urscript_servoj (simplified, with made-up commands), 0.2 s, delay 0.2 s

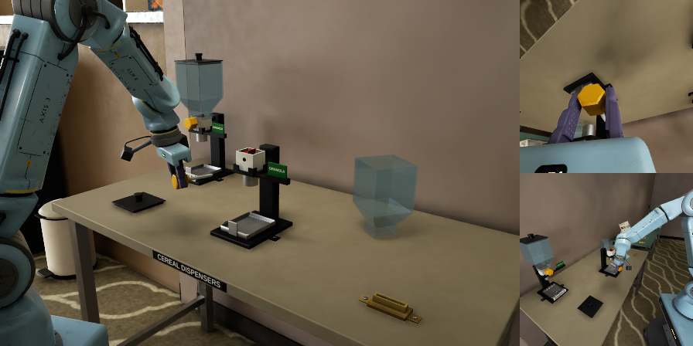R joints 40 18 34 115 -36 51 37, 489 -111 864, 13 -12 -99, 68 73 0, 35. Torso joints 342. Base. Camera -435 -568 1202, 92 25 -31, 27 -96 0
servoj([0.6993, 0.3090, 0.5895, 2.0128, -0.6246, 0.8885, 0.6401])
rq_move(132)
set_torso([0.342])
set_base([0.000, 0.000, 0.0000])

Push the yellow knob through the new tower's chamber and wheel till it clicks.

servoj([0.9928, 0.1823, 0.6418, 2.0100, -0.4361, 0.9627, 0.0374])
rq_move(255)
set_base([0.000, 0.000, 0.0002])
